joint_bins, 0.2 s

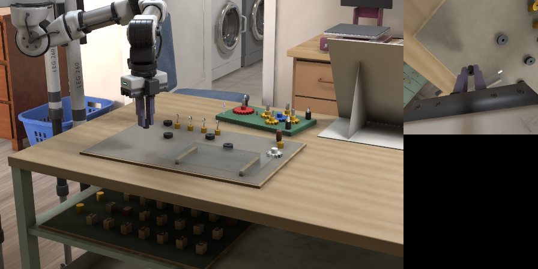R joints -61 107 94 94 74 85 -41, 764 125 87, 0 0 -100, -17 99 0, 15. Torso joints 607. Base. Camera 2261 -522 604, -83 45 -32, 48 88 -1

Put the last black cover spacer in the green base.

104 128 126 133 128 129 149 0 128 128 128 128
